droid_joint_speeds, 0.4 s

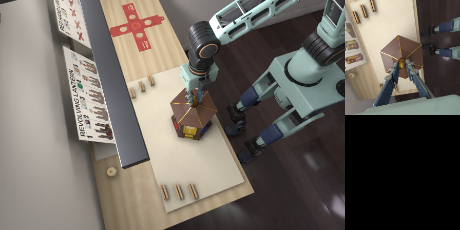R joints -3 20 -6 99 3 61 -98, 508 -15 236, 1 0 -100, -100 -7 -1, 23. Torso joints 406. Base. Camera 692 307 893, -12 -40 -91, -94 34 -3

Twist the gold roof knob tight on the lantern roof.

[-0.27, 0.01, -0.33, 0.00, 0.11, 0.01, 1.88, 0.90, -0.001, 0.000, 0.000, 0.000]
